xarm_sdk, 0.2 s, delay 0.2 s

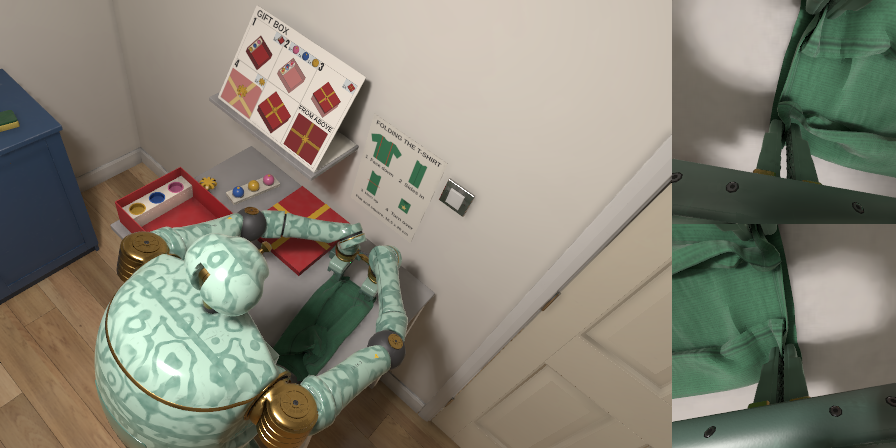R 621 -94 796, 1 1 -100, 98 19 1, 3. L 604 21 796, 0 -1 -100, -98 -18 0, 7. Base. Camera -172 -404 2097, 54 34 -77, 68 -71 16
right.set_servo_cartesian([621.0, -93.5, 796.2, 179.6, -0.4, 100.9])
right.set_gripper_position(25)
left.set_servo_cartesian([604.0, 21.3, 795.8, 179.8, -0.6, -79.3])
left.set_gripper_position(57)
base.move(0.0, 0.0, 0.0)

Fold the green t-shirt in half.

right.set_servo_cartesian([619.3, -94.2, 799.6, 180.1, -0.3, 100.8])
right.set_gripper_position(12)
left.set_servo_cartesian([601.6, 21.3, 799.9, 179.7, -0.3, -79.3])
left.set_gripper_position(62)
base.move(0.0, 0.1, 0.0)
